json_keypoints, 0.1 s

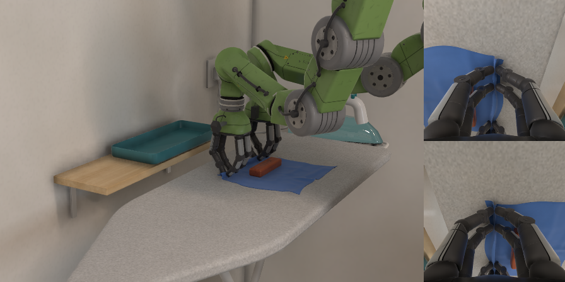R 482 -157 -23, 1 0 -100, -100 -3 -1, 0, tips 18 -8 148, 18 8 148, -18 7 148, -18 -9 148. L 481 2 -24, 0 1 -100, 100 3 0, 0, tips 18 9 148, 18 -7 148, -18 -7 147, -18 10 147. Base. Camera -358 1422 510, 51 -81 -27, -84 -54 1
{"right": {"points": [481.7, -156.8, 96.8, 492.4, -156.5, -23.2, 472.4, -157.1, -23.3], "thumb": [18.4, -7.5, 148.4], "index": [18.4, 8.2, 148.1], "middle": [-18.4, 6.6, 148.4], "ring": [-18.4, -9.2, 148.4]}, "left": {"points": [481.0, 1.5, 96.2, 491.5, 2.6, -23.7, 471.4, 1.9, -23.8], "thumb": [18.4, 8.7, 148.1], "index": [18.4, -7.5, 147.8], "middle": [-18.4, -6.5, 147.4], "ring": [-18.4, 9.8, 147.4]}, "base": [0.0, 0.0, 0.000]}

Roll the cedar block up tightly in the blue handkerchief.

{"right": {"points": [471.6, -157.5, 112.2, 481.7, -157.5, -7.8, 461.7, -158.1, -7.8], "thumb": [18.4, 10.8, 138.3], "index": [18.4, -16.5, 134.0], "middle": [-18.4, -18.8, 133.4], "ring": [-18.4, 16.4, 133.8]}, "left": {"points": [469.5, 1.3, 114.5, 479.6, 2.3, -5.5, 459.6, 1.6, -5.5], "thumb": [18.4, 5.6, 146.9], "index": [18.4, -6.5, 146.6], "middle": [-18.4, -1.3, 146.9], "ring": [-18.4, 3.3, 146.9]}, "base": [0.0, -0.1, 0.000]}
